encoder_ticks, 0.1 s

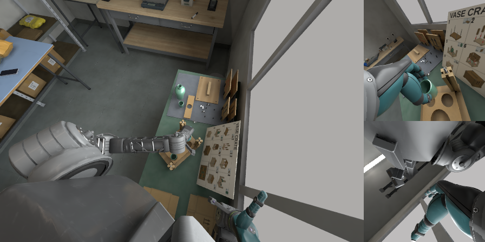R joints -37 16 -17 137 4 75 -5, 255 -161 636, 67 20 72, -68 -23 70, 96, tips 15 -12 123, 21 106 124, 4 106 125, -13 107 122. L joints -12 26 -38 125 -18 -82 63, 354 140 206, -3 -3 -100, -95 -32 4, 36, tips 15 -23 124, 24 -73 125, 6 -74 125, -10 -43 56. Torso joints 604. Base. Head 45 69. Camera 200 39 942, 26 26 -93, 71 -71 0
1630,2225,1857,3607,2089,2905,1990,96,15,-12,123,21,106,124,4,106,125,-13,107,122,1913,2338,1621,3469,1838,1112,2770,36,15,-23,124,24,-73,125,6,-74,125,-10,-43,56,604,0,0,2048,2559,2830

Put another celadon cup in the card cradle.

1630,2225,1858,3607,2089,2905,1990,96,15,-12,123,21,106,124,4,106,125,-13,107,122,1913,2329,1581,3367,1811,1207,2808,21,17,-47,117,22,-61,123,6,-62,122,-10,-43,56,604,0,0,2048,2558,2830
